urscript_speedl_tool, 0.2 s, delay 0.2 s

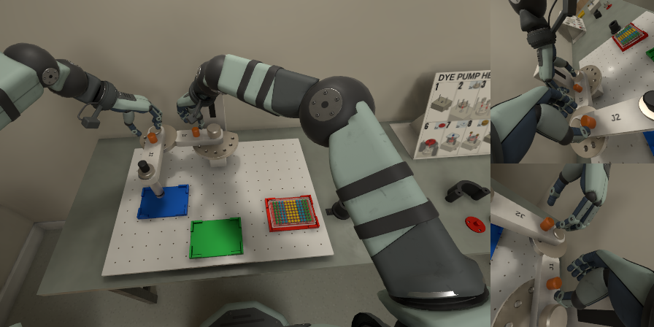R -148 459 492, 3 100 5, -82 0 58, 39, tips 12 14 104, 18 65 105, 3 65 105, -10 65 102. L -259 435 441, 1 100 -1, -84 0 -55, 37, tips 13 -15 104, 17 -64 105, 3 -64 105, -11 -65 102. Base. Head -6 53. Camera 651, 0 80 60, 100 0 0

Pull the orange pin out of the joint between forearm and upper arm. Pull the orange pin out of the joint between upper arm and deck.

speedl(in_tool([0.000, 0.011, 0.059, 0.00, 0.00, 0.00]), a=5) # right
rq_move(157) # right
set_thumb([0.000, 0.025, 0.000]) # right
set_index([-0.003, -0.025, 0.000]) # right
set_middle([0.000, -0.025, 0.000]) # right
set_ring([0.000, -0.026, 0.000]) # right
speedl(in_tool([-0.008, -0.004, 0.055, 0.02, -0.03, 0.00]), a=5) # left
rq_move(162) # left
set_thumb([0.001, -0.028, 0.000]) # left
set_index([0.000, 0.020, 0.000]) # left
set_middle([0.000, 0.024, 0.000]) # left
set_ring([0.000, 0.022, 0.000]) # left
set_base([0.000, 0.000, 0.00])
set_head([0.00, 0.00])
